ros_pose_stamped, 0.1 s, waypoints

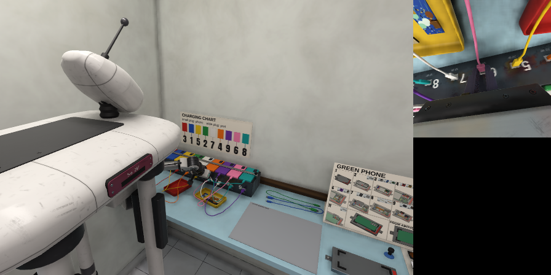R 799 -79 53, 65 -11 -75, 17 98 0, 15. Base. Camera -324 -475 752, 89 31 -34, 34 -94 2
pose: {position: {x: 0.7994, y: -0.0790, z: 0.0527}, orientation: {x: 0.082, y: 0.933, z: -0.029, w: 0.349}}
gripper: {position: 0.0148}
base: {forward: 0.0000, left: 0.0000, turn_left: 0.000}

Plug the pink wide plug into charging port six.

pose: {position: {x: 0.8101, y: -0.0809, z: 0.0529}, orientation: {x: 0.082, y: 0.935, z: -0.029, w: 0.343}}
gripper: {position: 0.0000}
base: {forward: -0.0002, left: 0.0000, turn_left: 0.000}
